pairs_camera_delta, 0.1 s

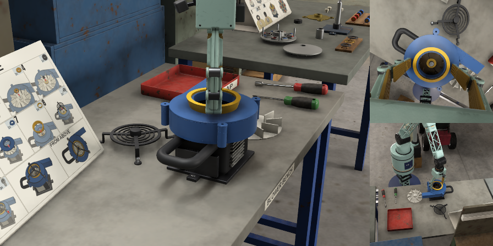R 65 -62 1228, 0 92 40, 5 -40 92, 138. Base. Camera 603, 0 -92 -40

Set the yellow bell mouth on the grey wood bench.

position x=+0 y=+0 z=+0 grip=-25 | base forward=+0 left=+0 turn_left=+0.0
